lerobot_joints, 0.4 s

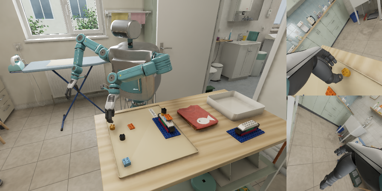R joints 48 117 -85 131 11 -14 82, 322 -467 -4, 0 0 -100, 100 0 0, 96, tips 15 -12 123, 21 106 124, 4 106 125. L joints 118 22 -114 105 61 -78 108, 567 99 85, 0 0 -100, -95 -32 0, 41, tips 15 -19 124, 21 -75 125, 4 -75 125. Torso joints 197. Base. Camera 1133 554 604, -80 -36 -47, -40 92 -1
{"right_j1.pos": 48.2, "right_j2.pos": 116.7, "right_j3.pos": -84.7, "right_j4.pos": 130.8, "right_j5.pos": 10.7, "right_j6.pos": -14.4, "right_j7.pos": 82.0, "right_grip.pos": 100, "right_thumb_x.pos": 15.0, "right_thumb_y.pos": -12.0, "right_thumb_z.pos": 123.1, "right_index_x.pos": 21.2, "right_index_y.pos": 105.6, "right_index_z.pos": 124.3, "right_middle_x.pos": 4.0, "right_middle_y.pos": 106.3, "right_middle_z.pos": 125.3, "left_j1.pos": 117.6, "left_j2.pos": 22.3, "left_j3.pos": -113.6, "left_j4.pos": 105.4, "left_j5.pos": 61.3, "left_j6.pos": -78.2, "left_j7.pos": 108.1, "left_grip.pos": 43, "left_thumb_x.pos": 15.0, "left_thumb_y.pos": -18.7, "left_thumb_z.pos": 124.1, "left_index_x.pos": 20.8, "left_index_y.pos": -74.6, "left_index_z.pos": 125.1, "left_middle_x.pos": 4.0, "left_middle_y.pos": -74.9, "left_middle_z.pos": 125.3, "t1.pos": 196.8, "forward.pos": 0.0, "left.pos": 0.0, "turn_left.pos": 0.0}

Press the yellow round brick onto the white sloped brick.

{"right_j1.pos": 48.3, "right_j2.pos": 116.6, "right_j3.pos": -84.8, "right_j4.pos": 130.8, "right_j5.pos": 10.6, "right_j6.pos": -14.4, "right_j7.pos": 82.0, "right_grip.pos": 100, "right_thumb_x.pos": 15.0, "right_thumb_y.pos": -12.0, "right_thumb_z.pos": 123.1, "right_index_x.pos": 21.2, "right_index_y.pos": 105.6, "right_index_z.pos": 124.3, "right_middle_x.pos": 4.0, "right_middle_y.pos": 106.3, "right_middle_z.pos": 125.3, "left_j1.pos": 113.3, "left_j2.pos": 20.8, "left_j3.pos": -115.1, "left_j4.pos": 103.5, "left_j5.pos": 56.8, "left_j6.pos": -76.7, "left_j7.pos": 110.5, "left_grip.pos": 43, "left_thumb_x.pos": 15.2, "left_thumb_y.pos": -18.7, "left_thumb_z.pos": 123.9, "left_index_x.pos": 20.8, "left_index_y.pos": -74.5, "left_index_z.pos": 125.1, "left_middle_x.pos": 4.0, "left_middle_y.pos": -74.8, "left_middle_z.pos": 125.3, "t1.pos": 196.9, "forward.pos": 0.0, "left.pos": 0.0, "turn_left.pos": 0.0}
